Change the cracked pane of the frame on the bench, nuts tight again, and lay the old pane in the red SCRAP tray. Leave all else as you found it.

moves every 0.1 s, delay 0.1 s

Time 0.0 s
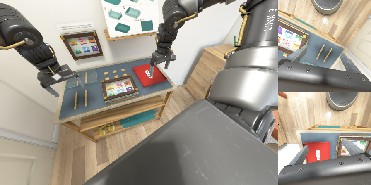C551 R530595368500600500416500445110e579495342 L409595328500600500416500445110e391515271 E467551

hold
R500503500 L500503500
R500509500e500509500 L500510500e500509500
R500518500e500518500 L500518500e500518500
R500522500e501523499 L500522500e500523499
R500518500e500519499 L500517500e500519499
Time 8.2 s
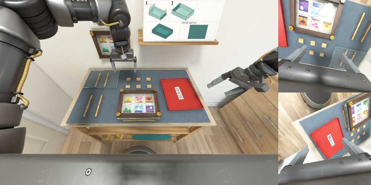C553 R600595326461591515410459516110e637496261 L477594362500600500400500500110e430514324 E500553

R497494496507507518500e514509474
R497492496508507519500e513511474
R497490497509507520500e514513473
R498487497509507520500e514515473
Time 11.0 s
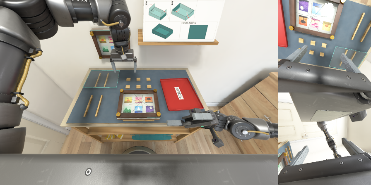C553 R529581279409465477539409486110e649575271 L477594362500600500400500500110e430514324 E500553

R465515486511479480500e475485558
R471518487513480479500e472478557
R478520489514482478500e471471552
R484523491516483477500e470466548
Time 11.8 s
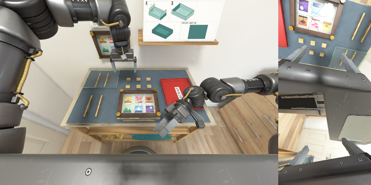C553 R515596273426529439497408460110e630557305 L477594362500600500400500500110e430514324 E500553

R509523514520491477500e468450524
R513520518520493478500e468450517
R515517522521494479500e469451513
R517513526521495480500e469452508
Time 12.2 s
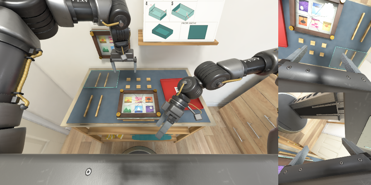C553 R520605280449567446476429434110e615534315 L477594362500600500400500500110e430514324 E500553

R518509528520495481500e470454505
R518506529519496482500e471458502
R518502529519497483500e473460499
R518499529518498485500e474462496
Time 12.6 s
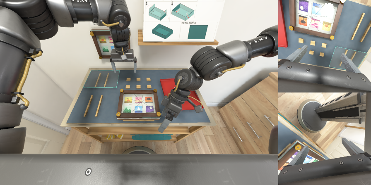C553 R527608291470588464467455417110e604518316 L477594362500600500400500500110e430514324 E500553

R517496528517498486500
R516494527516498487500
R515493525514499488500
R514492522513499490500
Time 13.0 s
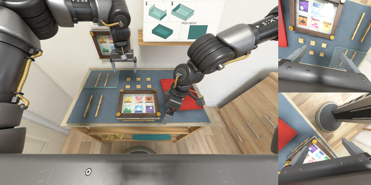C553 R533606302487598483463480409110e596506314 L477594362500600500400500500110e430515324 E500553

R512492519511499492500
R510492516510499493500e486481492
R508493513508500494500
R505494510506500495500
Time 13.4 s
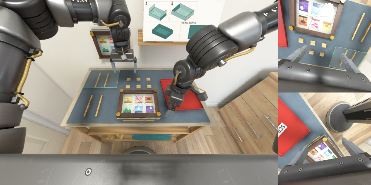C553 R537603308496600495462494408110e592500312 L477594362500600500400500500110e430514324 E500553

R504495507504500497500
hold
hold
R500500500
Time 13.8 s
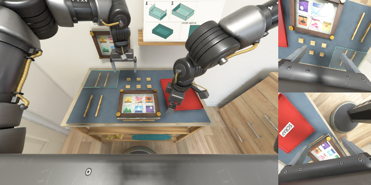C553 R538602310500600500462500407110e590497310 L477594362500600500400500500110e430514324 E500553

hold
hold
R500500500
R500500500500500499460 L500500500500500500460
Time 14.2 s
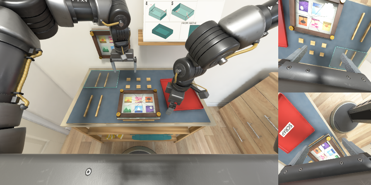C553 R538602310500600500462500407110e590497310 L478594362500600500400500500110e430514324 E500553

R500500500500500499460 L500501498500507500460e499494497
R499501500500500500460 L499502494500518500460e498489495
R498502500500500500460 L497503489500534500460e495487494
R497503499500500500460 L497505485500547500461e492489494
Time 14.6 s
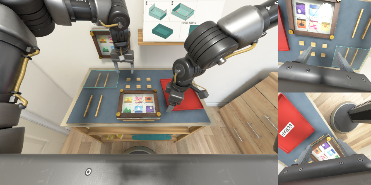C553 R538602310500600500462500407070e589497311 L477595360500600500402500521064e430511323 E500553

R497504499500500500470 L496507483500556500500e491489494
R496505500 L496508481500560500500e491492495
R497505500 L496507481500561500500e490495497
R497505500 L497507481500561500500e492495497
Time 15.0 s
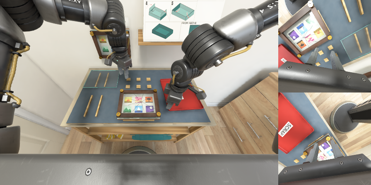C553 R536604310500600500462500407040e587498312 L476597353500600500444500583040e426508321 E500553

R497504499 L497507482500560500500e494492496
R496505499 L496508481499560500500e496490494
R496505499 L496508481500561500500
R497505500 L496508481500561500500
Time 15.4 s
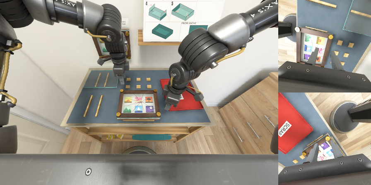C553 R535606310500600500462500407040e585500314 L474601346500600500520500598040e424505319 E500553

R497505500 L496507482500561500500
R497505500 L496508482500561500500e499492495
R496506500 L496509481500561500500e501491495
R497505500 L496509481500561500500
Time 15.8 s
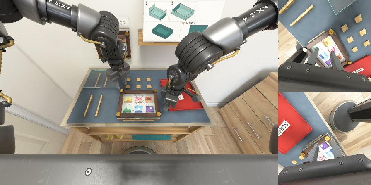C553 R534608310500600500462500407040e583501315 L473604339500600500585500553040e423502317 E500553

R497506499 L497508481500561500500
R497506499 L496509481500561500500
R496507500 L496509481500561500500e502495497
R496506500 L496509481500561500500e503495497
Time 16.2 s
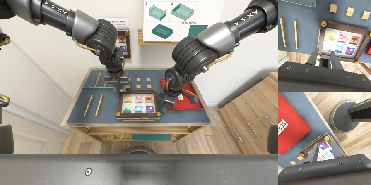C553 R533610310500600500462500407040e582503316 L472607333500600500599500486040e423501316 E500553

R497507500 L496510481500561500500e500500500
R497507499 L496510481500561500500e498504502
R497508500 L496511482500561500500e499504502
R496508500 L497511482500561500500
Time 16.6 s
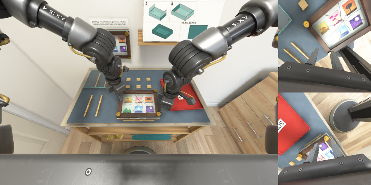C553 R531613310500600500462500407040e579505319 L470611325500600500550500413040e423501316 E500553

R497509500 L497512481500561500500e496512506
R497509499 L497512481500561500500e495515508
R496511499 L496514481500561500500e497514508
R496512500 L496515482500561500500e503510507
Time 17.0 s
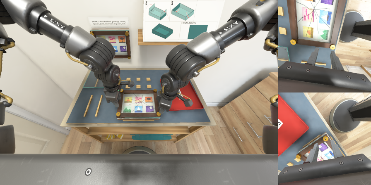C553 R530617310500600500462500407040e577508321 L469616318500600501472501404040e422505319 E500553

R497515500 L496518482500559500500e505512507
R498517500 L497519482500557500500
R498518499 L497520485500546500500
R498517500 L498519490500532500500
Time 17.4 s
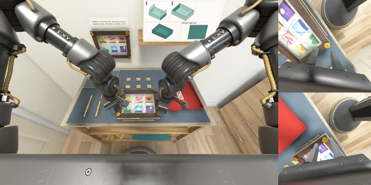C553 R529622310500600500462500407040e575512323 L468622312501600500419501442040e424508321 E500553

R498513500 L499514495500517500500
L500507498
hold
hold
